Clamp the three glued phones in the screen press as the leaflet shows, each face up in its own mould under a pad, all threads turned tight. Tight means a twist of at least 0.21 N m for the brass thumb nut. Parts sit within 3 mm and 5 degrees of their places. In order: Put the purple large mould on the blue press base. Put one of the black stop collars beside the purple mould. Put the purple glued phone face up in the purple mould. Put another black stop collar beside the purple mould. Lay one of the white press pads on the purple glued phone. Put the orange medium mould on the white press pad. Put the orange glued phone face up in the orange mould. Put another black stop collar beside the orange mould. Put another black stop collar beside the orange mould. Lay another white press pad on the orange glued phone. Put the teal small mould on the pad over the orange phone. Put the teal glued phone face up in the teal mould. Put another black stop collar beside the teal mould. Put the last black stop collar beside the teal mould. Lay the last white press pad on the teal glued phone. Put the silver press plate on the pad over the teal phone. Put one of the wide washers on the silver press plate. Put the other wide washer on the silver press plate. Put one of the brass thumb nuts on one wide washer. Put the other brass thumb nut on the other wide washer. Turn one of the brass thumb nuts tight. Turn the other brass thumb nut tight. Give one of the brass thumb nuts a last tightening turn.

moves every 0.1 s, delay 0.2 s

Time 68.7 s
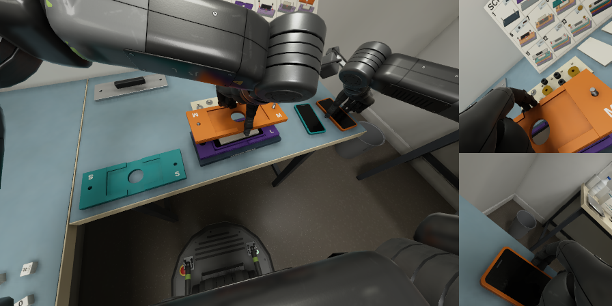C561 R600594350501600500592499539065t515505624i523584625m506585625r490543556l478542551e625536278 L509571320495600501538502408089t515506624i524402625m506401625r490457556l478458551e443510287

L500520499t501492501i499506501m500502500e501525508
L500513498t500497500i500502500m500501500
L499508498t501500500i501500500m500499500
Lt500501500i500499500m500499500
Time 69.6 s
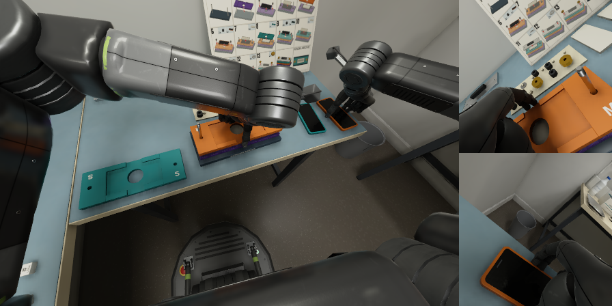C561 R600594350501600500592499539065t515505624i523585625m506585625r490543556l478542551e625535278 L509583320495600501538503408095t515509624i524399625m506398625r490457556l478458551e442523292

R466469489501489500500 L498469498i500497500r500501504l501501504
R455467486500485500500 L493459497m500500501r500500503l501501506
R448467484500482500500e492485508 L477463493500500499500i500499500r500499504e477474490
R448467483499482500500e490481510 L459476486l500500503e460474484
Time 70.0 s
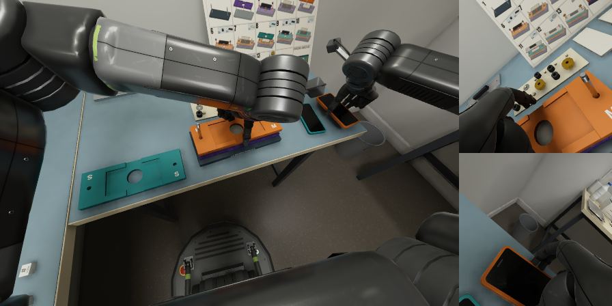C561 R594587348501600501589499545065t515505624i523585625m506585625r490543556l478542551e625533277 L508578319495600501538503408096t515512623i524395624m506393625r490460561l478460554e442520291

R447468483499482500500e488480512 L446489482500500498500r500499503l500500502e448482482
R447468483500482500500e485480513 L443495481r500500502
R448469483500482500500 L443499481499500499500
R449468483500482500500 L443500481r500501501
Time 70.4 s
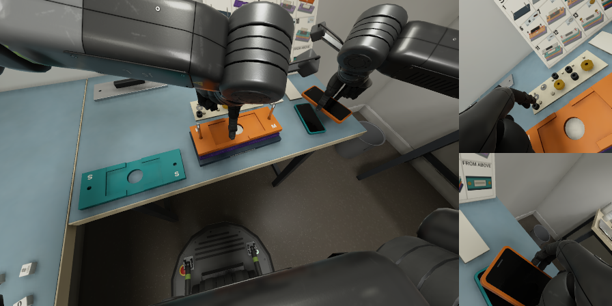C561 R576575342501600500577499564065t515505624i523585625m506585625r490543556l478542551e621527281 L496568315496600501538502408096t515512623i524394624m506393626r490459564l478460559e429511285

R449468483499483501500 L442501483499500499500
R448468483500482501500e477476514 L442503487
R448468483500482500500e474473513 L442508496500500499500
R448468483500482500500e472472512 L444514505500500499500
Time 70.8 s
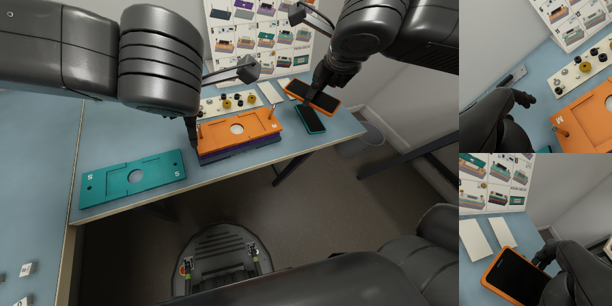C561 R557564336501600500560499580065t515505624i523585625m506585625r490543556l478542551e615519286 L475568309498600500538501407096t515512623i524394624m506393626r490460566l478461559e407512277

R448468484499482500500e470474512 L449520516
R447468484500482501500e470476511 L456523523500500499500
R448470484500482501500e469478510 L469519523e480525487
R450474483500481501500e470481509 L480514518
